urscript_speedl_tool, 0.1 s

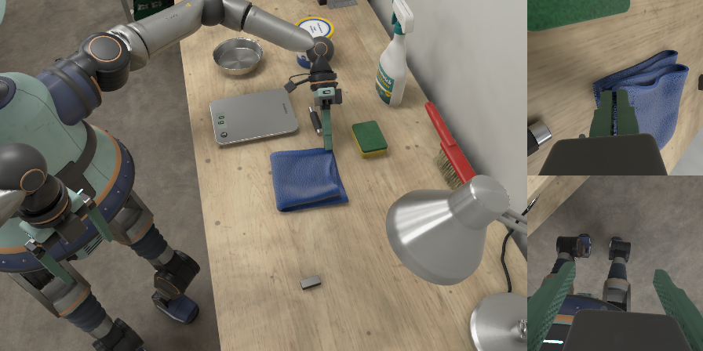R -333 652 348, 0 100 0, -56 0 -83, 80. L 106 856 741, 6 71 -70, 8 -71 -70, 3. Camera 889, -5 79 61, 100 6 0

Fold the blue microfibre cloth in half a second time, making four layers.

speedl(in_tool([0.000, 0.000, 0.000, 0.00, 0.00, 0.00]), a=5) # right
rq_move(0) # right
speedl(in_tool([0.000, 0.005, 0.003, 0.00, 0.00, 0.00]), a=5) # left
rq_move(199) # left
